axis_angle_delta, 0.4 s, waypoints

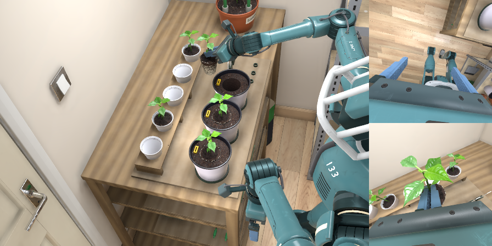R 577 -447 1087, 81 -23 -54, -28 -96 -1, 5. L 280 178 1125, 0 0 -100, -1 -100 0, 110. Base. Camera 227 649 2111, 26 -57 -78, -95 -29 -11

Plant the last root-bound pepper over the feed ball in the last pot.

right position: -8.4 2.2 -1.7; rotation: 0.49 0.78 0.38 0.1; gripper: 0.7
left position: 0.0 0.0 0.0
base: 0.0 0.0 0.0
